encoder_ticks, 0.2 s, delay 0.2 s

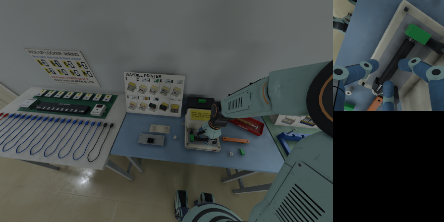R joints -3 11 129 0 31 5, 344 21 102, 0 1 -100, 100 -2 0, 35, tips 0 -25 146, 22 13 147, -22 13 147. Torso joints 250. Base. Camera 50 217 692, 63 6 -78, 9 -100 0
2013,2178,3512,2046,2399,2099,35,0,-25,146,22,13,147,-22,13,147,250,0,0,2048

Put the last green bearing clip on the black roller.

2190,2197,3525,2095,2371,1881,35,0,-25,147,22,13,147,-23,13,147,250,0,0,2048
